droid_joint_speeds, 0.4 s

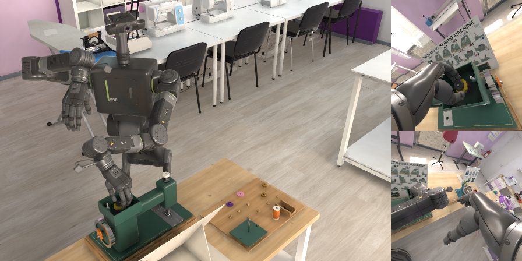R joints 119 12 -83 79 -99 94 -114, 505 8 536, 0 0 -100, 100 0 0, 96, tips 15 -12 123, 21 106 124, 4 106 125, -13 107 122, -28 104 102. L joints 68 1 -39 56 -1 -112 82, 627 158 268, 0 0 -100, -43 -90 0, 33, tips 15 -23 125, 24 -71 126, 6 -71 125, -10 -40 66, -22 -39 59. Torso joints 373. Base. Camera 1712 638 1280, -84 -15 -52, -17 99 -1

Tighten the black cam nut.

[0.00, 0.00, 0.00, 0.00, 0.00, 0.00, 0.00, 0.00, 0.000, 0.000, 0.000, 0.000, 0.000, 0.000, 0.000, 0.000, 0.000, 0.000, 0.000, 0.000, 0.000, 0.000, 0.000, 0.00, 0.00, 0.00, 0.00, 0.00, 0.00, 0.00, 0.76, 0.000, -0.012, 0.000, 0.000, 0.016, 0.000, -0.001, 0.011, 0.001, 0.000, 0.000, 0.000, 0.000, 0.000, 0.000, 0.000, 0.000, 0.000, 0.000]
